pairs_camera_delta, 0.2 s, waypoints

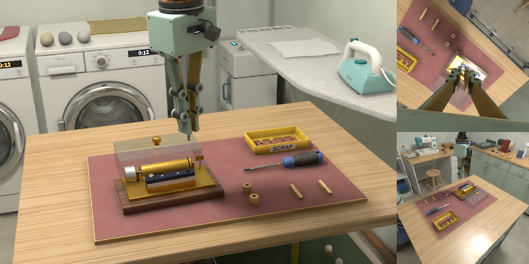R -22 -22 1161, 5 91 41, -71 32 -63, 9. Camera 652, -3 -91 -41

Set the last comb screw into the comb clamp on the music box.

position x=-4 y=+30 z=+14 rotation rx=-0.3 ry=-6.2 rz=-2.2 grip=-9
